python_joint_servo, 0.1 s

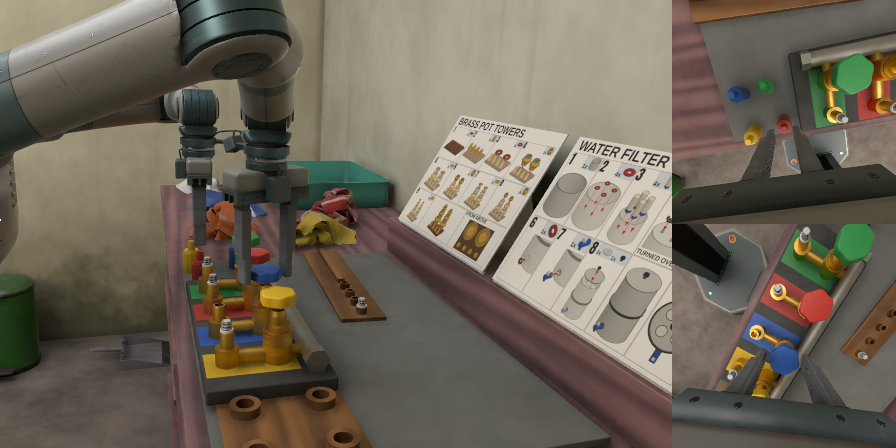R joints 116 32 -116 118 -74 71 148, 516 -133 957, -1 -1 -100, 93 35 -1, 64. L joints 93 45 -89 134 94 -91 -94, 440 183 931, 0 0 -100, -5 -100 0, 32. Torso joints 650. Base. Camera 344 -1045 1277, 29 92 -25, 96 -29 4
right.servo_j([2.030, 0.552, -2.017, 2.053, -1.299, 1.239, 2.575])
right.gripper.move(0.064)
left.servo_j([1.623, 0.784, -1.546, 2.331, 1.640, -1.588, -1.644])
left.gripper.move(0.032)
torso.move(0.650)
base.move(0.000, 0.000, 0.000)

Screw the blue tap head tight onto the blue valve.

right.servo_j([1.990, 0.573, -1.961, 2.053, -1.322, 1.281, 1.955])
left.servo_j([1.624, 0.784, -1.546, 2.331, 1.641, -1.589, -1.644])
